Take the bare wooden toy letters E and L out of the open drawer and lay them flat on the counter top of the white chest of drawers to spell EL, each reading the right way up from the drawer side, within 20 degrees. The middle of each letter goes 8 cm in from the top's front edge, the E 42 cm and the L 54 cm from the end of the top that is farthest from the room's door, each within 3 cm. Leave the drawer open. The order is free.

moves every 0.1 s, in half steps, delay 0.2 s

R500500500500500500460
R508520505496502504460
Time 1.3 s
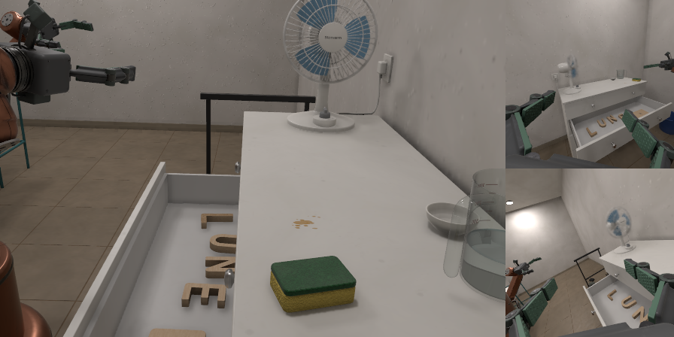C520 R433526456532507594593513467138e341572403 L364528620591507459459534415138e250590633

R519552510491508509460
R532588517484514516460
R542614522479520524460
R548628525475524528463
R550634525473526529500
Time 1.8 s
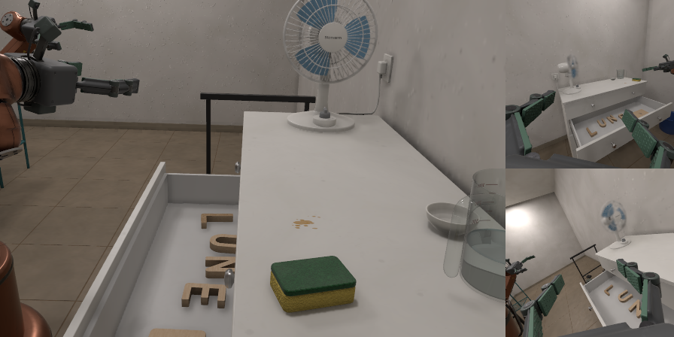C520 R437536459537515592590517461106e339572404 L364528620591507459459534415138e250590633

R550634525473528531500
R550632525473530531500
R550628523471532531500
R548622523471534529500
R548618523471534527500
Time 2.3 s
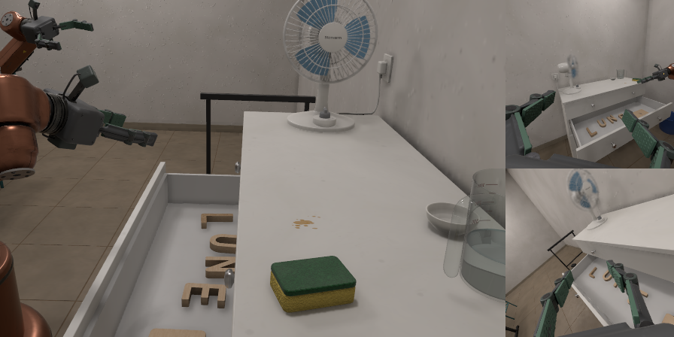C520 R447562464547539579577526441078e336569402 L364528620591507459459534415138e250590633

R546616523473536527500
R546616523473536525500e545462475
R546616521473538525500e561466478
R546616521473538523500e572478485
R546616523473540523500e589490495
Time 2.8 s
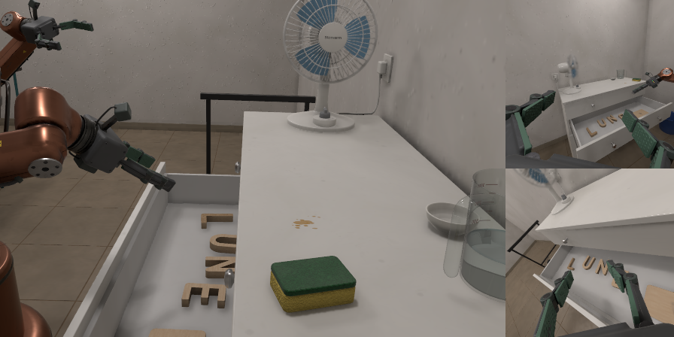C520 R457586468554561558555526421078e342562397 L364528620591507459459534415138e250590633

R548618523474540521500
R548620523474540521500
R550622521474542517500
R550626521474542517500
R548630521474542515500
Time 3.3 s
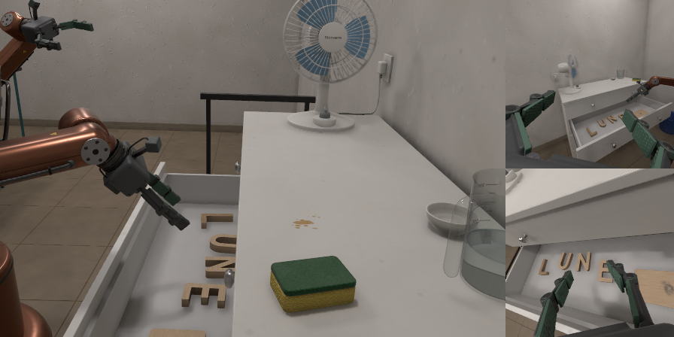C520 R466609473555577531529517406078e361564399 L364528620591507459459534415138e250590633

R548634521474540513500
R542632520477536512500
R536628518481530510500
R527612515487522507500
R517594510
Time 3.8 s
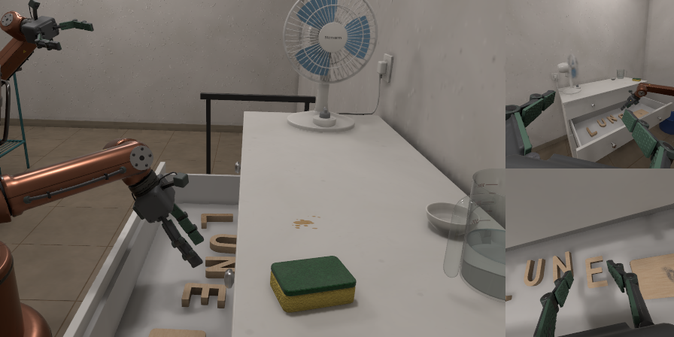C520 R475635477553585504503503400078e377578414 L364528620591507459459534415138e250590633

R510564505496506502500
hold
R502514502
hold
hold
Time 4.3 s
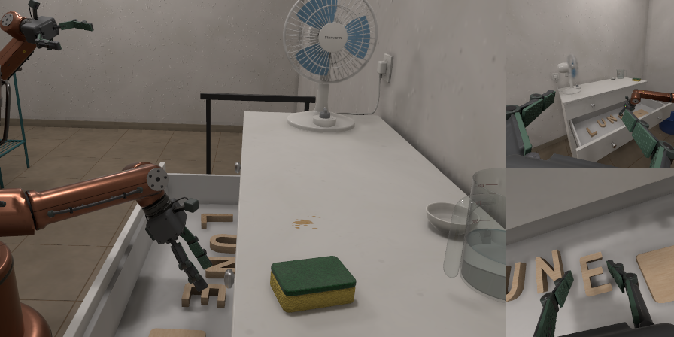C520 R478648479551586498497500400078e379584420 L364528620591507459459534415138e250590633

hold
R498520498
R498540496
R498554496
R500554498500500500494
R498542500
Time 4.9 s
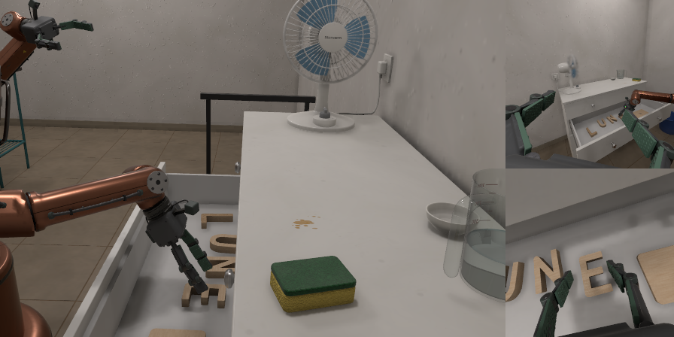C520 R478652478551586498497500400078e378586421 L364528620591507459459534415138e250590633

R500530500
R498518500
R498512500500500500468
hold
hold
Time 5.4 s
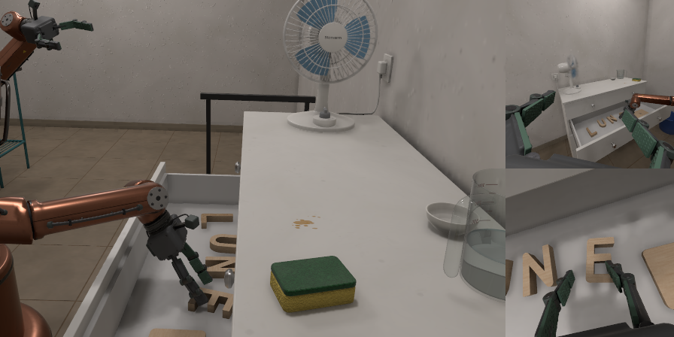C520 R478658478552586498497499400072e378587423 L364528620591507459459534415138e250590633

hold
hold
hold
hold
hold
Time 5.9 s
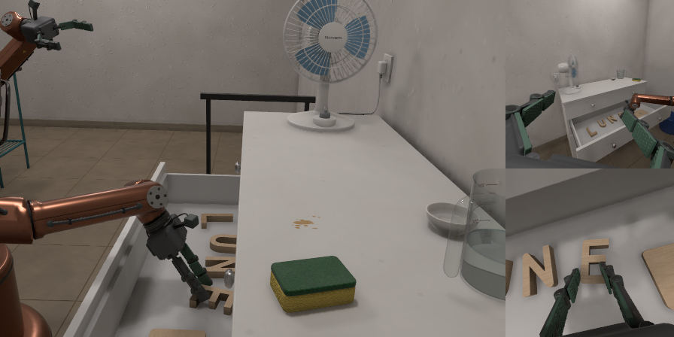C520 R478658479553585497497499400043e378587423 L364528621591507459459534415138e250590633

R496494498502500502536
R496476498
R496456498
R502442498 L498498500
R500448498
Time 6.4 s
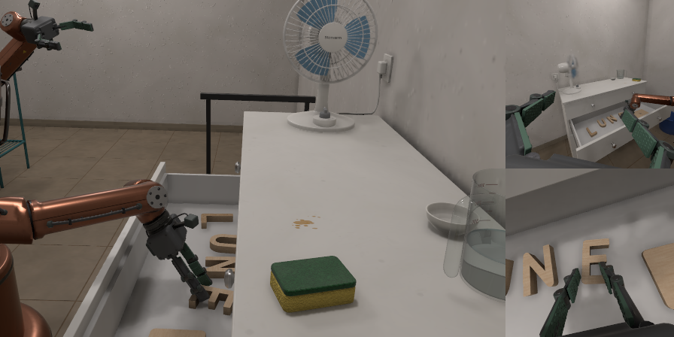C520 R477656478552585498497499400053e378586422 L365528620591507459459534415138e250590633

R500462498
R500478500
hold
L500500500
hold
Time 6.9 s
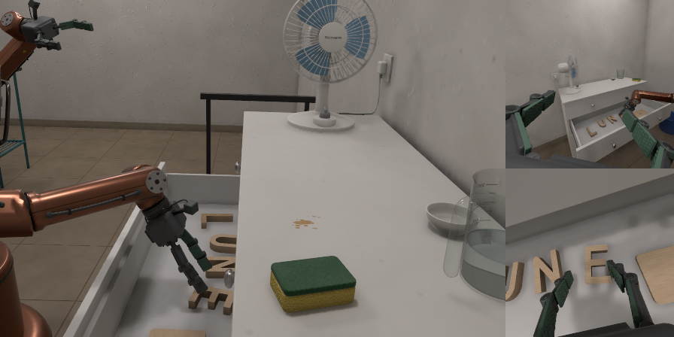C520 R477648478552586498497500400079e379584420 L364528620591507459459534415138e250590633

hold
R513500493502512500500
R524502484502524502500
R532508479502534502500
R532516479500536502500
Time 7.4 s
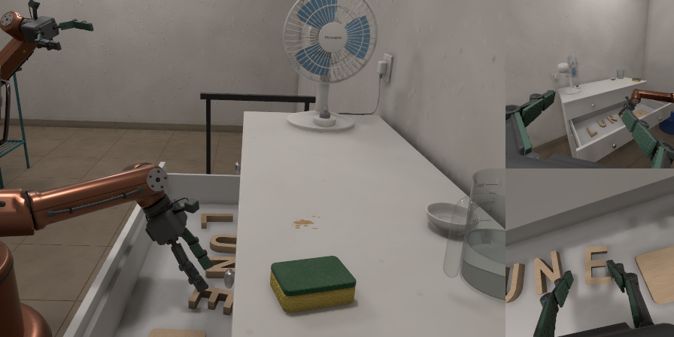C520 R479648477551586496493500400079e380585421 L364528620591507459459534415138e250590633

R524526486500528500500
R513532493
R504540498
R500544500498502500494
R498542500
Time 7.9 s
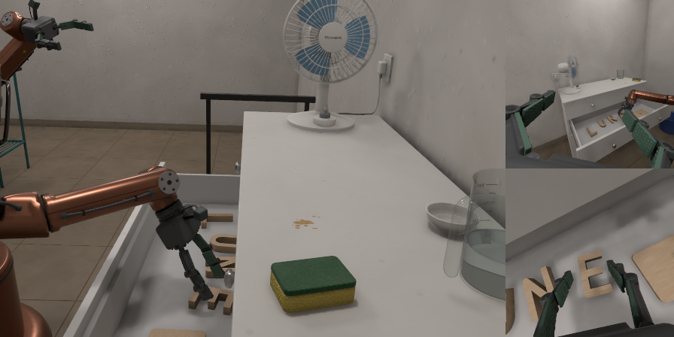C520 R484653475549586488476501403079e382589427 L364528620591507459459534415138e250590633

R498532500500500500500
R498520500
hold
hold
R500500500500500500468
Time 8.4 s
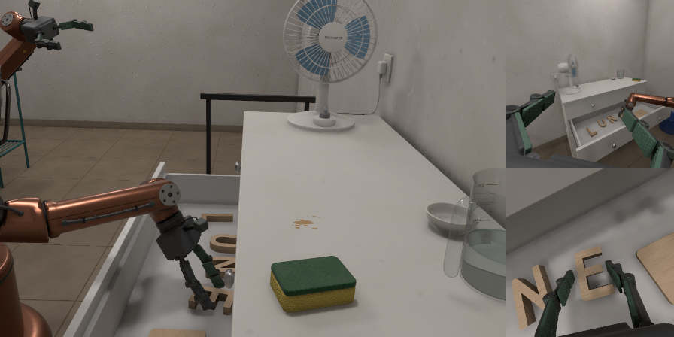C520 R483659475549586488476500403073e382591429 L364528620591507459459534415138e250590633

hold
hold
hold
hold
hold
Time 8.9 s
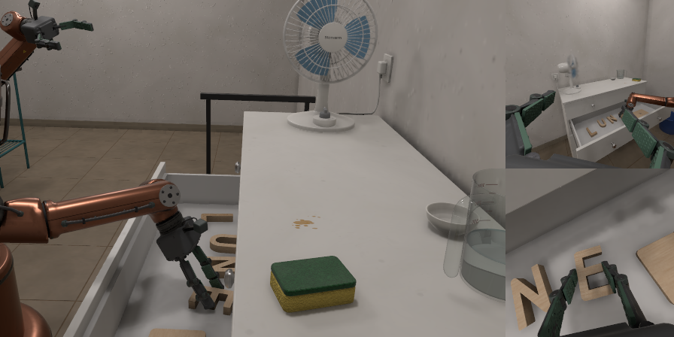C520 R483659475549586488476500403054e382591429 L364528620591507459459534415138e250590633

hold
hold
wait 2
R494466499
R488430501e496486481
R476392503500498500500
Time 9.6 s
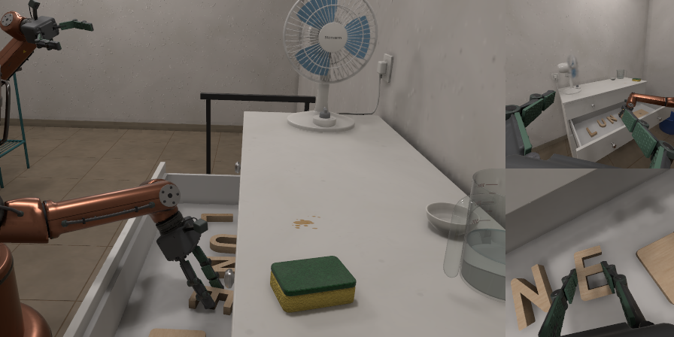C520 R483659475549586488476500403053e382590429 L364528620591507459459534415138e250590633

R465374508500496500500
R458364516500494500500
R456360522500494500500
R457358528500494500500
R458360532500492502500
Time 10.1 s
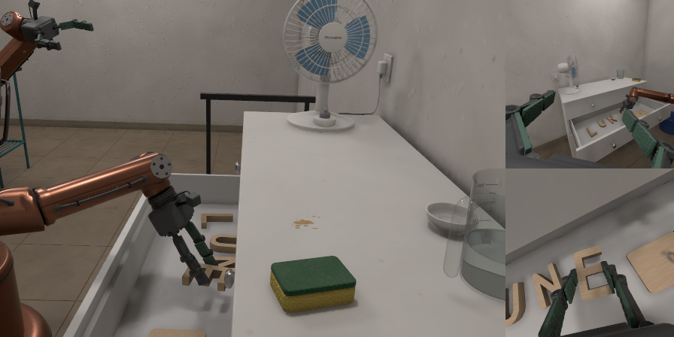C520 R478638476550586489478501403053e381585422 L364528620591507459459534415138e250590633

R462360536500492502500e557438474
R465360543500492502500e578414470
R471360547500492502500e598382468
R477360552500492502500e608356471
R484362557500490502500e610350487
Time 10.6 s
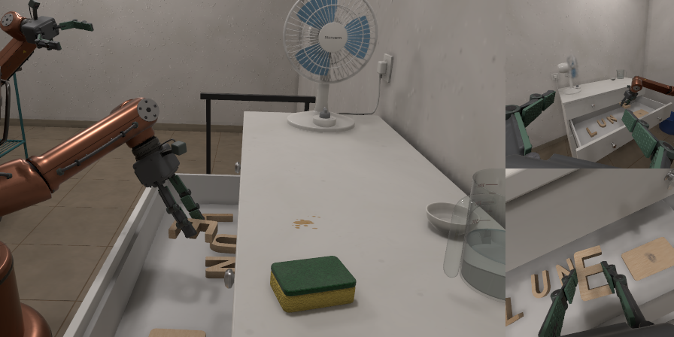C520 R470611483551586492483501402053e392572416 L364528620591507459459534415138e250590633

R493364564500490502500e610348505
R509370569500490500500e604364527
R528376575500492500500e602360541
R552388578500492500500e595378556
R574402580500492500500
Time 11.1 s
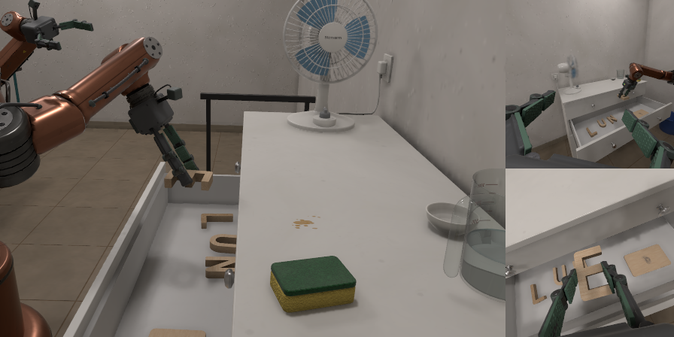C520 R469584494551586494489500401053e413544417 L364528620591507459459534415138e250590633

R597424576502490500500
R613446574502490500500
R626470565502492498500
R634490562502492498500e552518584
R637510554500492496500
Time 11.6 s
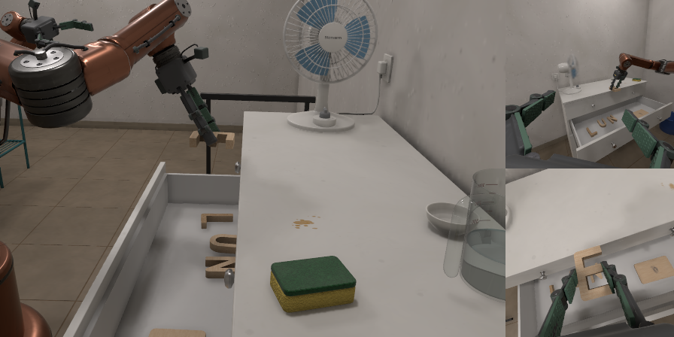C520 R485568509550587497494500400053e428530432 L364528620591507459459534415138e250590633

R636524548500492496500
R622538541
R603548533
R570550521500496498500
R539546512
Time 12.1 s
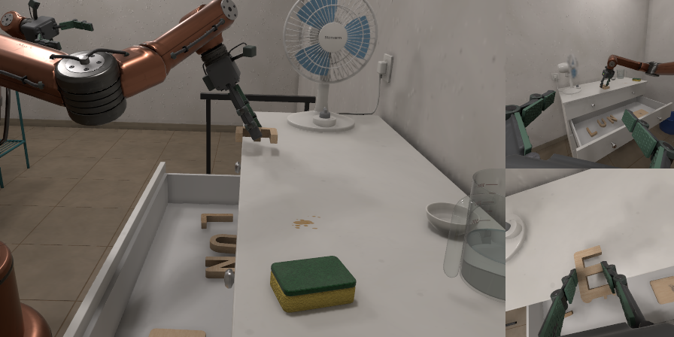C520 R510570519550586499498500400053e436536448 L364528620591507459459534415138e250589633

R518532504
R504520500
hold
hold
R500504500500500500521
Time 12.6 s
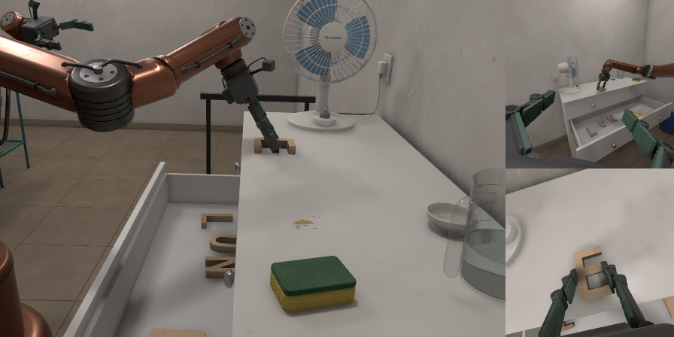C520 R518577521551586500500500400053e437539450 L364528620591507459459534415138e250589633

hold
hold
hold
R498498500
hold
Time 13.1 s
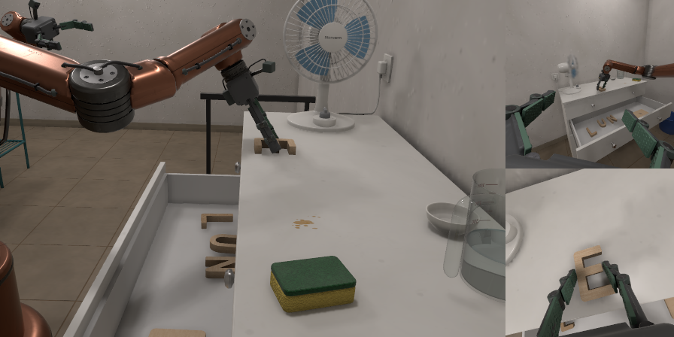C520 R518578521551586500500500400070e437539450 L364528620591507459459534415138e250590633

hold
hold
R494468503
R481442508
R449434529500500498500
R414454549500500496497e503494506
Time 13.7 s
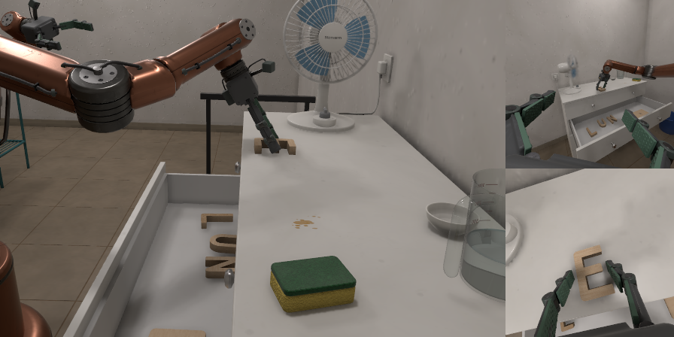C520 R517576521551586500500500400075e437538450 L365528620591507459459534415138e250590633

R390488569501498494500e503514514
R385512581501498494500e503530524
R388532587501498494500e506540539
R396546592501498494500e509532547
R406562595501496494500e511528553
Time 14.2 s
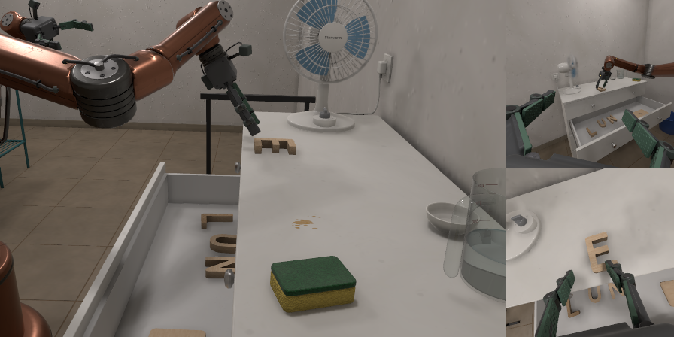C520 R500570532554584501501500400072e438539453 L364528620591507459459534415138e250590633

R418576594501496494500e508536561
R432590593501496492500e507536565
R444602593501496492500e505540567
R457610588501496492500e501546568
R467616583501496492500
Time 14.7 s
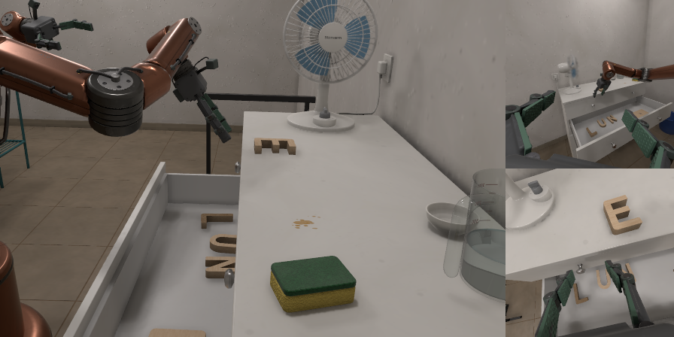C520 R483584550558581502502500400072e439546465 L364528620591507459459534415138e250589633

R478622578501496492500
R484626573501496492500e487550563
R491630567501496492500e486546561
R496634562501496492500e490534559
R502638557e488530561
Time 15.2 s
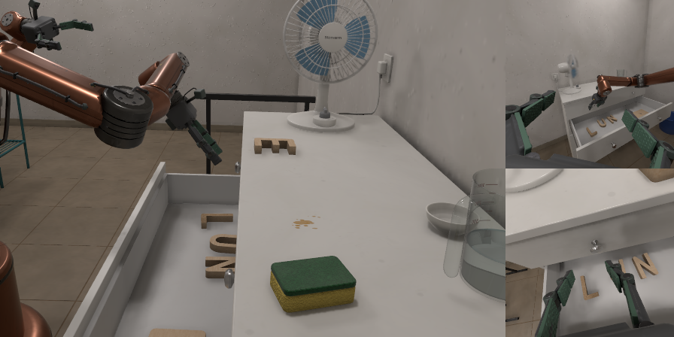C520 R478607566563578503504500400072e438557478 L364528620591507459459534415138e250589633

R507638551503496494500e493518566
R508634543503498494500e497502568
R506624535503498494500e499494570
R507606525e496500558
R507582515e495502544
